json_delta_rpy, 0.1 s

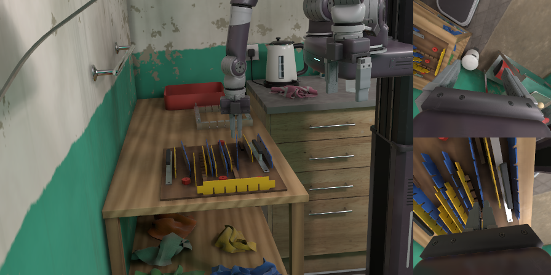R 396 -7 98, 0 0 -100, -99 12 0, 10. L 186 434 317, -1 0 -100, -35 94 0, 94. Base. Camera 560 1507 571, -4 -95 -30, -100 6 -6

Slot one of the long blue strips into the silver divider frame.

{"right": {"position": {"x": 0.0, "y": -1.0, "z": -5.7}}}
